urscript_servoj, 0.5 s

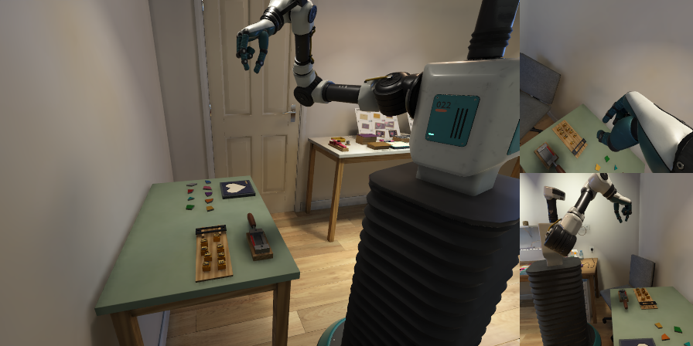R joints 53 84 122 94 -92 36, 387 -383 1316, 17 16 -97, 98 4 18, 7, tips 15 31 124, 15 62 125, 6 44 74, -10 40 66, -21 39 59. Torso joints 352. Camera 721 270 1280, -45 -82 -36, -88 48 0
servoj([0.9298, 1.4680, 2.1313, 1.6444, -1.6005, 0.6301])
rq_move(236)
set_thumb([0.015, 0.031, 0.124])
set_index([0.015, 0.062, 0.125])
set_middle([0.006, 0.044, 0.074])
set_ring([-0.010, 0.040, 0.066])
set_little([-0.021, 0.039, 0.059])
set_torso([0.352])

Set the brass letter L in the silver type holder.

servoj([0.7676, 1.1085, 1.9598, 1.2421, -1.4904, 0.5499])
set_middle([0.006, 0.044, 0.075])
set_little([-0.021, 0.039, 0.060])
